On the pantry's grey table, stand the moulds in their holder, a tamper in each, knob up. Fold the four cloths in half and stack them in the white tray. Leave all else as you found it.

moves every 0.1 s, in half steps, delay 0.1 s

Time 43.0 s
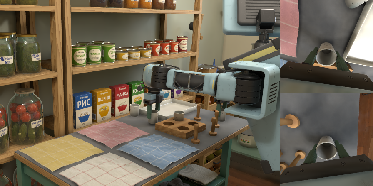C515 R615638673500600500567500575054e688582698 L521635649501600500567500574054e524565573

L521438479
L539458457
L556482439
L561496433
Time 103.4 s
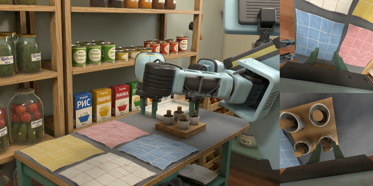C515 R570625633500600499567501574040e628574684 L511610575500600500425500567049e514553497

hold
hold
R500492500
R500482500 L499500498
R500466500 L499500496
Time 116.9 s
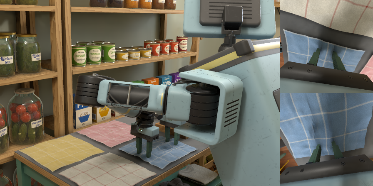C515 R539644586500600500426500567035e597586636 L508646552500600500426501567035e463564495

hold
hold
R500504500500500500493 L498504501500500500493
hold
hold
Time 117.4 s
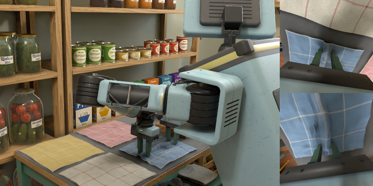C515 R539644586500600500426500567028e597586636 L508646552501600499426501567029e463564495

hold
R500504500498500501493 L498504501502500499492
hold
R501504502500500500500
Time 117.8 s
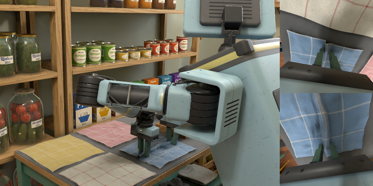C515 R539644586500600500425500567021e597586636 L508646552501600500426501567021e462564495

hold
R500504500500500500492 L498504501501500502493
hold
hold
hold
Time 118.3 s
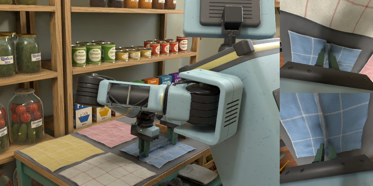C515 R539644586500600500425500567013e597586636 L508646552500600500426500567014e463564495

R499504502500500500495 L498504501500498500495
hold
L498504501500500500500
R500504500500500500495 L498504501500500500495
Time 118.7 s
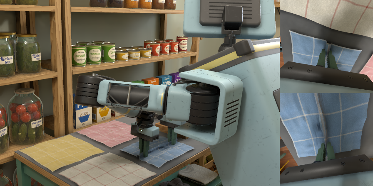C515 R539644586500600500425500567007e597586636 L508646552500600500425500567008e463564495

hold
hold
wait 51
R501500502 L498500501
R501496502 L498496501
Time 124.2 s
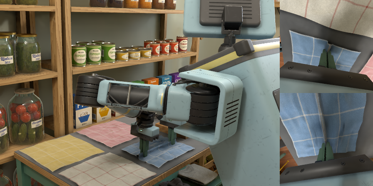C515 R539644586500600500425500567002e597586636 L508646553501600500425500566002e463564495

R501486502 L500486500
R500476500e497480503 L499476498
R500466500 L499468498
R500462500 L500462500
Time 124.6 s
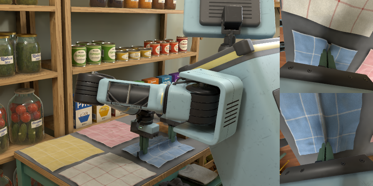C515 R538639586500600500425500567002e597583636 L507641553501600501425500566002e462561494

R502460501 L500458500
R501456502 L500456500
R500456500 L499458498
R500456500 L499458498e503470497
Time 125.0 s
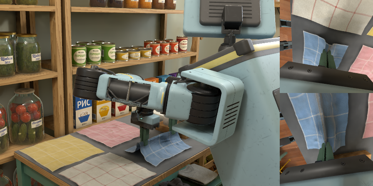C515 R539630586500600500425500567002e596578637 L507631553500600500425500566002e462556493

R501458502 L499458498
R501458502 L502456499
R501458502 L502458499
R501456502 L499458498
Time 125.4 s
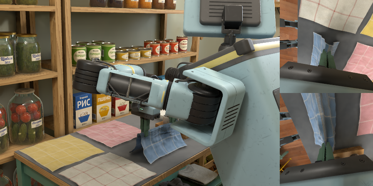C515 R539620587500600500425500567002e596573638 L508622553501600500425500566002e463550491

R500458500 L499458498
R500460500 L500460500
R501466502 L500466500
R501474502 L500472500
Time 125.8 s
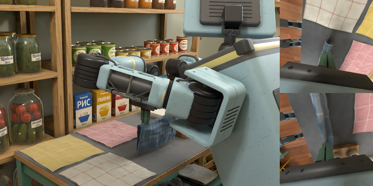C515 R539611586500600499425500566002e595569638 L508613553501600500425500566002e463546490

R500482500 L498482499
R500488500 L498490499
L500496500
hold
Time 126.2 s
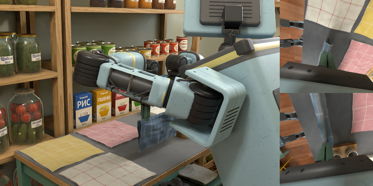C515 R539608586500600500425500567002e594567638 L508610552501600500425500566002e463545490

hold
hold
hold
hold
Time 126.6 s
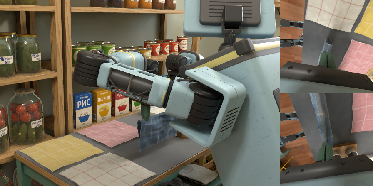C515 R539609586500600499425500567002e594568638 L508610553501600500425500566002e463545490

hold
hold
hold
hold
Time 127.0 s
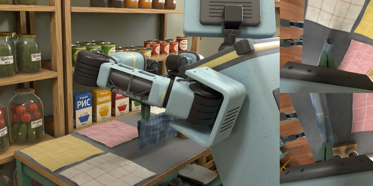C515 R539609586500600499425500567002e595568638 L508610553501600500425500566002e463545490

hold
hold
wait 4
R495500506 L495500504
R490498509502500499500 L488498508501500502500
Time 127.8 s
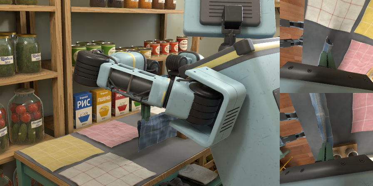C515 R538609587500600499425500567002e595568638 L508610553501600500425500566002e463545490

R482498518502500501500 L480498517
R472498525503500503500 L472498523503500503500e503494503
R461498535506500505500e493490498 L464498532504500505500
R451496544506500506500e493486498 L454494541504500507500
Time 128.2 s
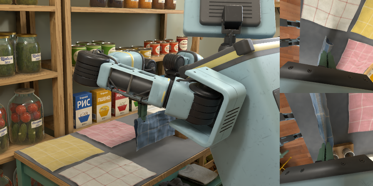C515 R534608591499600501425498566002e593567637 L503610557499600502425498566002e464544491

R441494554507500508500e490488495 L444492549506500506500
R436498557507500508500e483494493 L437496553506500506500
R433494560509500508500 L432494559507500508500
R431494563509500508500 L433496560507500508500
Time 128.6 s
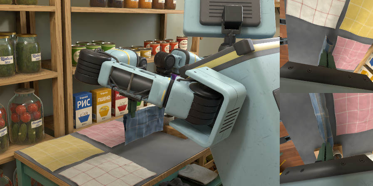C515 R521607602493600505426491566002e590565636 L490609568494600506426491566002e465545494

R431492563509500510500 L433492560507500510500
R431494563509502510500 L433494560507500510500
R431494561509500508500 L432492559507500508500
R433494560507500508500e467488481 L435492555509500508500
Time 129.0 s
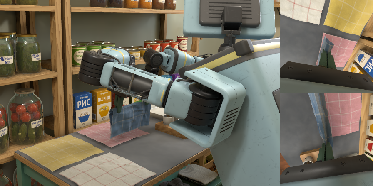C515 R506606616488599511427483566002e584564632 L475607581488599511426483566002e467547501

R437494555507500508500e469488480 L442494551509500508500
R448494547507500508500e471492482 L451496544506500506500
R458496540506500506500 L459496538504500505500
R468496531506500505500 L469496528504500505500
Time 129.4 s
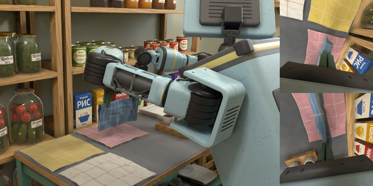C515 R493605627483597515427477565002e578562628 L463606592483597515427477565002e470548507

R479496519 L479498519
R486498510503500503500 L486498510
R494498506 L493500504501500502500
L499500502
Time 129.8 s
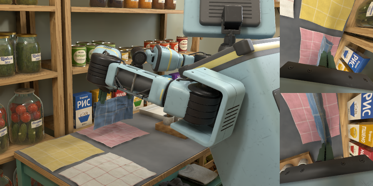C515 R489605631481597517428474564002e576562627 L459606596482597517428475564002e471549509

hold
hold
hold
hold
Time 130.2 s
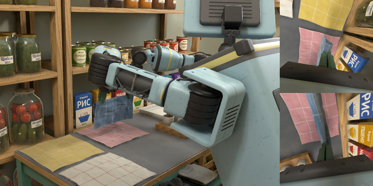C515 R489604631480597517428474564002e576562627 L459606596481597517428475564002e471549509

hold
B500497500
B501494500
B502492500
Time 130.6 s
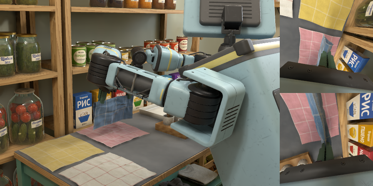C515 R489604631481597517428474564002e576562628 L459606596481597517428475564002e471549510

B502489500
B502486500
B502484500
B503482500
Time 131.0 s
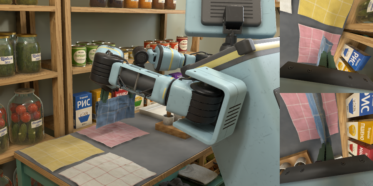C515 R492604636480597517428474564002e580562633 L462606601481597517428475564002e475549515

B504479500
R499502502 B504477500
B504475500
B505472500
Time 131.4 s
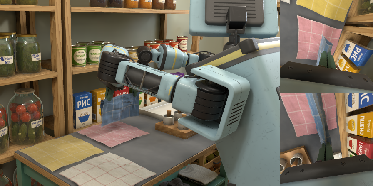C515 R497605644481597517428474564002e585562641 L467606609481597517428475564002e480549524

B505470500
B505469500
B505467500
B506466501
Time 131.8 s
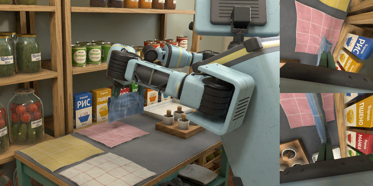C515 R505605656480597517428474564002e593562653 L475606621481597517428475564002e488549536

B506465501
B506464500
B506463500
B506462500
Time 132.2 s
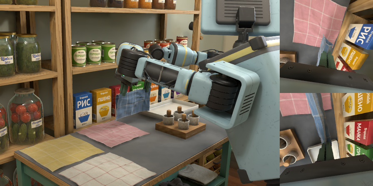C515 R513605669480597517428474564002e601562667 L484606634481597517428475564002e497549549

B506461500
B507461500
B507461500
R500500500 B506461500
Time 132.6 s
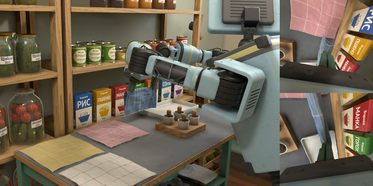C515 R523605684480597517428474564002e611562682 L493606649481597517428475564002e506549564

B506462500
B507462500
B506463500
B506463500
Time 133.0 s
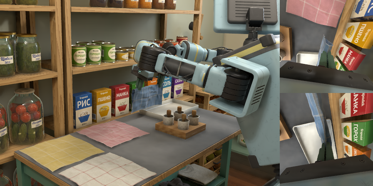C515 R533604698480597517428474564002e620562696 L503606663481597517428475564002e516549578

B506464500
B506466500
B505468501
B505469501
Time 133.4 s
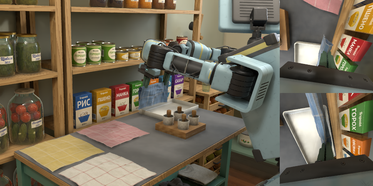C515 R541605712480597517428474564002e629562709 L511606677481597517428475564002e524549591

B505470500
B505472500
L500500500 B504474500
B504477500
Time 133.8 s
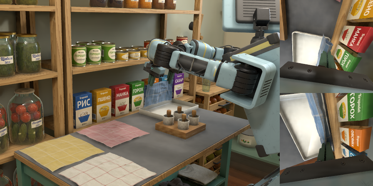C515 R548605723480597517428474564002e636562720 L518606688481597517428475564002e531549602

B504479500
B503482500
B502484500
B502486500
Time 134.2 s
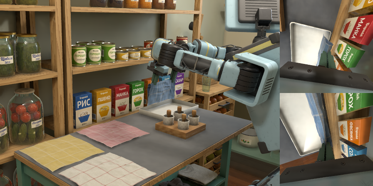C515 R553605730480597517428474564002e640562727 L523606695481597517428475564002e536549609

B502489500
B502492500
B501494500
hold
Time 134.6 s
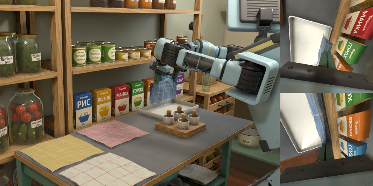C515 R555605734480597517428474564002e642562730 L526606699481597517428475564002e538549613

hold
hold
hold
hold
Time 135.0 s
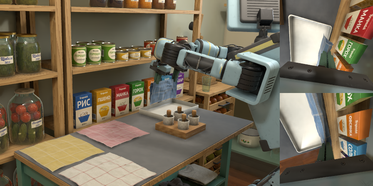C515 R556605734480597517428474564002e642562730 L526606699481597517428475564002e538549612

hold
hold
hold
hold
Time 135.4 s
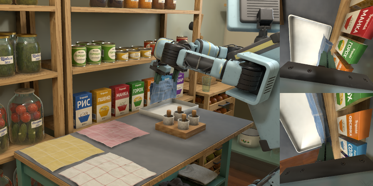C515 R556605734480597517428474564002e642562730 L526606699481597517428475564002e538549613

hold
hold
hold
L500500500
hold
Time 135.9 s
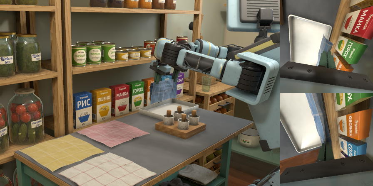C515 R556605734480597517428474564002e642562730 L526606699481597517428475564002e538549613

hold
R498502501 L498502501
R497506503 L497506503
R494514506 L494512506
R490518509 L490518509
R486524510 L486526510
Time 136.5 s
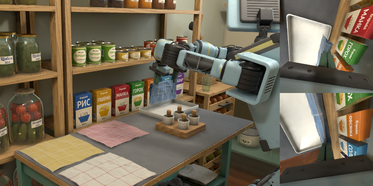C515 R554607735481597517428474564002e641563730 L525608700481597517428475564002e538550614

R486530510 L485530511
R495532504502502501500 L491532505502502501500
R503528497503502503500 L501530498503502503500
R510524491504500505500 L510524491504500505500
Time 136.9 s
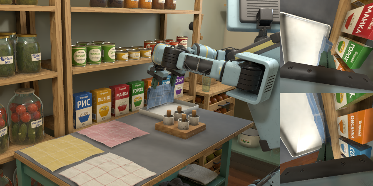C515 R553614736480596518429473564002e641567729 L523616701480596518428473565002e538554615

R515520489506500505500 L515518487506500505500
R517518486506500505500 L517518486506500506500
R516518485504500505500 L514518485506500506500
R516520485504500507500 L515518487506500506500
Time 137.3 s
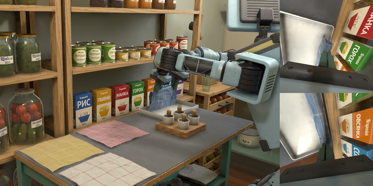C515 R556618733476595522430467563002e645570732 L526620698476595522430467563002e535555610

R515520487506500506500 L515520487504500507500
R513518488506500506500 L515520487504500507500
R513518488506500506500 L513520488506500506500
R515520487506500506500e520508511 L513520488506500506500
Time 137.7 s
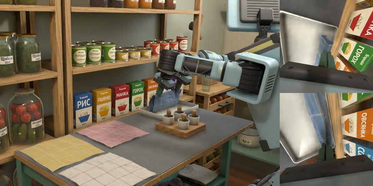C515 R559622731471592526432461562002e650573735 L529624696471592526432461562002e534556607

R515520487506500506500e517506509 L515520487506500506500
R515518487506500506500e515506508 L515520487506500506500
R515518487506500506500 L513520488506500506500
R513518488504500507500 L511518488506500506500
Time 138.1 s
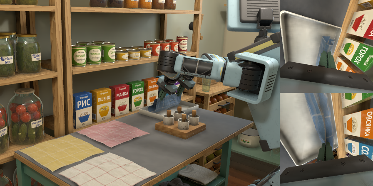C515 R563626728466589531434454559002e653574737 L533628693466589531434455560002e532557604

R511516488504500507500 L512516490506500506500
R508510493 L508510493
R505506496502500501500 L505506494501500502500
hold
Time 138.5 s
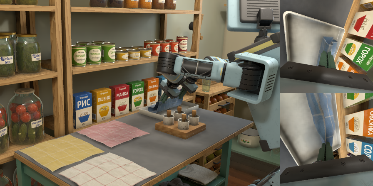C515 R564629726463587533436450558002e655576738 L535631691464587533435451558002e532558603

R500502500
hold
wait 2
R502502499501500502500 L502502499502500501500
R505504496 L503504497
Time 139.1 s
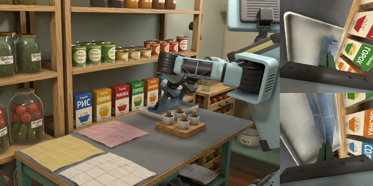C515 R565629726463587534436450558002e655577738 L535631691463587534436450558002e532558603

R510506491503500503500 L508508491503500503500
R513508488506500505500 L512508490504500505500
R515512487506500506500 L515512487506500506500
R515512487504500507500 L516512485506500506500e499502498
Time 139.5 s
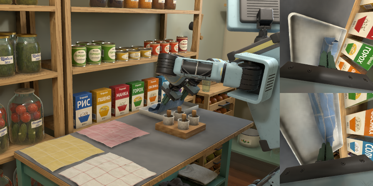C515 R567631724460584536438446556002e657578738 L537633689460584536437446556002e531560601

R517514486506500506500 L516514485504500507500
R515514487506500506500 L515512487504500507500
R515514487504500505500 L515514487506500505500
R513512488504500505500 L511514488506500505500
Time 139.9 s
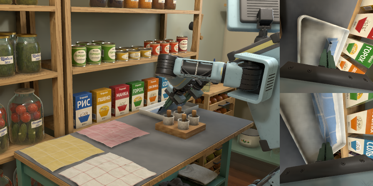C515 R571634721456581539440441554002e660581739 L541636686457581540440441554002e531561601

R511512488504500505500 L510514491504498505500
R512512490503500503500 L512514490503498503500
R512512492503500503500 L512512490503500503500
R510512491503500503500 L510512491504500505500
